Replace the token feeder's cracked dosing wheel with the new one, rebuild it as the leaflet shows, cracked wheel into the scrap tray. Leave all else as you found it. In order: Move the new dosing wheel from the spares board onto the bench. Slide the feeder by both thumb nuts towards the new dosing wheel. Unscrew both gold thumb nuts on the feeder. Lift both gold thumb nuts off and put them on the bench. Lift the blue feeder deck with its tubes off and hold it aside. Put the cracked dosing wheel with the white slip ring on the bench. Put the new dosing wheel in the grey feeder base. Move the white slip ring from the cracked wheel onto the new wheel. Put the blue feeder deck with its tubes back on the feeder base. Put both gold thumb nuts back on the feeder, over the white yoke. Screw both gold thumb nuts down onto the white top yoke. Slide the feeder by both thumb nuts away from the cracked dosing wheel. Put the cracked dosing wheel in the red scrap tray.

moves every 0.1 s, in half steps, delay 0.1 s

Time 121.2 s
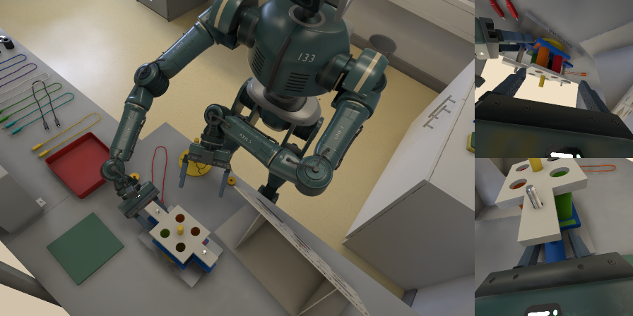C557 R479730332568550447439500421054e460677430 L503701348486564425598500482104e571660344

R487488509 L512504514511500498460e506490494
R472476523500500500496 L525508527524498496460e512486489
R461464535499496503500 L532508534531496496460e517484486
R459460544497488507500 L536508536534496497460e522482483
R476466547492470520500 L537510538536496496467e523486484
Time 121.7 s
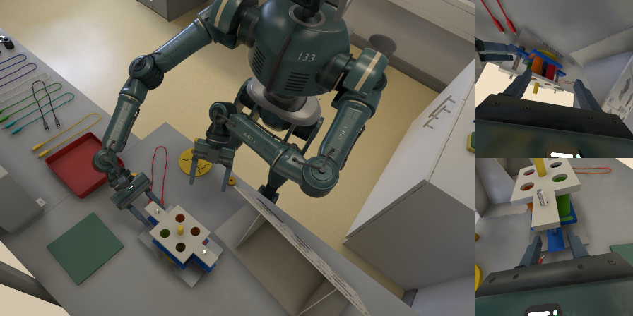C557 R472724338569551448440499420050e455675434 L509702354489577437599501484079e573657342

R493476548488450532500 L534508537536496496500e525484483
R507486546486438540500 L534508537536496496500e526486485
R511492545486434543500 L537508538534496494500e529490486
R511494545486432543500 L537508538533496495500e532498486
R511494545486432543500 L535508539534496497500
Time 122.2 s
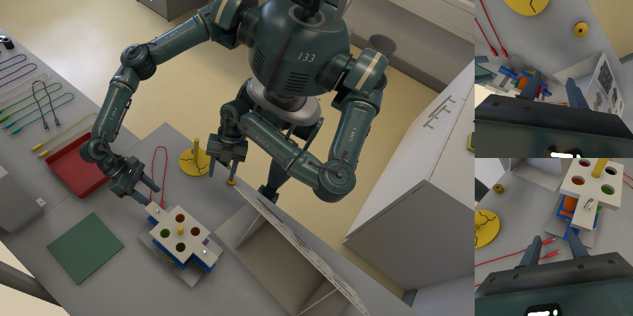C557 R472719351567572480499474403050e450664435 L520705365495594467599501488050e582653336

R508494545487434545500 L535512539536496496500
R506492542487434545500 L534516537534496494500
R505492540486434543500 L532530534531498496500
R503492541486432543500 L526546528525498498500
R504490538486432543500 L517556518515498497500
